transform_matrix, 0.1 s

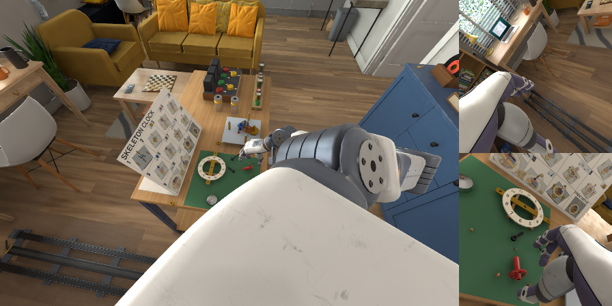R 290 -459 82, 0 0 -100, 94 33 0, 56, tips 15 5 126, 21 92 127, 5 58 111, -10 40 66, -22 39 59. L 539 151 523, 0 0 -100, -100 0 0, 96, tips 15 12 123, 21 -106 124, 4 -106 125, -13 -107 122, -28 -104 102. Base. Head -52 55. Camera 95 -57 767, 36 -45 -82, -78 -62 0
right matrix: -0.334 0.943 -0.001 0.290 0.943 0.334 0.000 -0.459 0.001 0.000 -1.000 0.082; gripper: 0.056; thumb: 0.015 0.005 0.126; index: 0.021 0.092 0.127; middle: 0.005 0.058 0.111; ring: -0.010 0.040 0.066; little: -0.022 0.039 0.059
left matrix: 0.000 -1.000 0.000 0.539 -1.000 0.000 0.000 0.151 0.000 0.000 -1.000 0.523; gripper: 0.096; thumb: 0.015 0.012 0.123; index: 0.021 -0.106 0.124; middle: 0.004 -0.106 0.125; ring: -0.013 -0.107 0.122; little: -0.028 -0.104 0.102
base: 0.000 0.000 0.000
head: -0.901 0.959

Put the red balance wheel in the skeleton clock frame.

right gripper: 0.069; thumb: 0.015 -0.012 0.124; index: 0.016 0.102 0.125; middle: 0.006 0.043 0.075; little: -0.021 0.039 0.059
